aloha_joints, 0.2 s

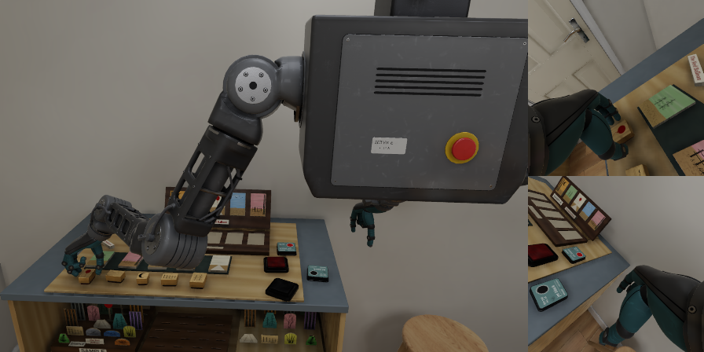R joints 49 42 -95 119 11 -64 75, 393 -61 123, -1 0 -100, 94 34 -1, 53, tips 15 0 124, 15 93 125, 6 44 74, -10 40 66. L joints -12 24 39 78 -5 -64 60, 271 736 41, 0 -1 -100, 3 -100 1, 45, tips 15 -17 124, 24 -77 126, 6 -77 125, -10 -40 66. Torso joints 591. Base. Camera -620 209 652, 95 3 -33, 4 -100 2
[-0.207, 0.417, 0.683, 1.368, -0.090, -1.114, 1.052, 0.47, 0.015, -0.017, 0.124, 0.024, -0.077, 0.126, 0.006, -0.077, 0.125, -0.010, -0.040, 0.066, 0.861, 0.737, -1.658, 2.070, 0.199, -1.117, 1.313, 0.55, 0.015, 0.000, 0.124, 0.015, 0.093, 0.125, 0.006, 0.044, 0.074, -0.010, 0.040, 0.066, 0.591, 0.000, 0.000, 0.000]

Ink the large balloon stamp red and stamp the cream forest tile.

[-0.196, 0.419, 0.672, 1.334, -0.096, -1.097, 1.057, 0.47, 0.015, -0.017, 0.124, 0.024, -0.077, 0.126, 0.006, -0.077, 0.125, -0.010, -0.041, 0.065, 0.861, 0.738, -1.658, 2.071, 0.198, -1.117, 1.313, 0.56, 0.015, 0.000, 0.124, 0.015, 0.093, 0.125, 0.006, 0.044, 0.074, -0.010, 0.041, 0.066, 0.591, 0.000, 0.000, 0.000]
